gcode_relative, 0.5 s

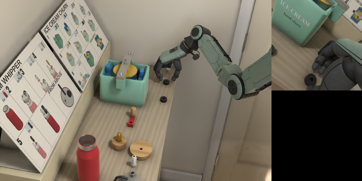R 592 -350 37, 0 0 -100, 96 27 0, 40, tips 19 27 148, 30 86 149, 8 86 149, -13 48 79. Camera 185 1074 1068, 29 -74 -60, -92 -40 4

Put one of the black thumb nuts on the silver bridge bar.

G91 G1 X0.6 Y-0.1 Z-17.8 A0.1 B0.1 C0.0 S29.5
M100 (thumb) 0.2 -0.6 1.0
M100 (index) 0.0 -2.0 0.0
M100 (middle) 0.0 -0.6 0.2
M100 (ring) 0.0 0.3 1.5
